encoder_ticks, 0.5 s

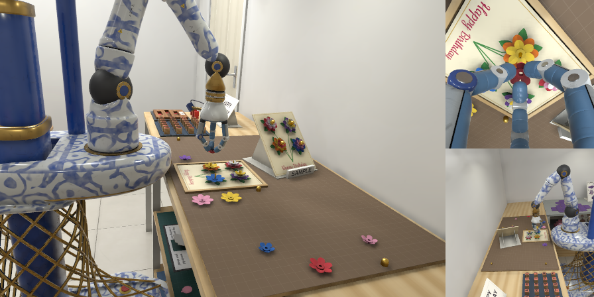R joints -40 12 -44 138 16 34 -31, 355 -2 94, -1 1 -100, 97 25 0, 14, tips 0 -13 145, 13 6 146, -15 9 147. Torso joints 511. Base. Camera 108 -894 402, 29 90 -32, 96 -28 7
1592,2190,1552,3617,2228,2439,1699,14,0,-13,145,13,6,146,-15,9,147,511,0,0,2048

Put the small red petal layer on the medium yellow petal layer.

1668,2260,1630,3637,2327,2365,1581,0,0,-12,145,9,6,144,-9,6,144,511,0,0,2048
